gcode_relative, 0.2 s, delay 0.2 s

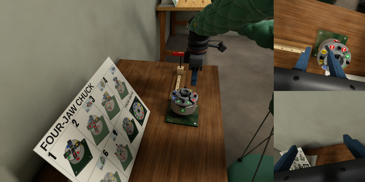R 551 -457 1308, 94 16 -30, 4 -93 -37, 110. L 527 -93 967, -1 1 -100, 26 97 1, 40. Camera 711 543 1416, 6 -79 -61, -100 -2 -8

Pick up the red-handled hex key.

T1 G91 G1 X-0.5 Y0.6 Z0.3
T2 G91 G1 X0.5 Y-48.1 Z6.9
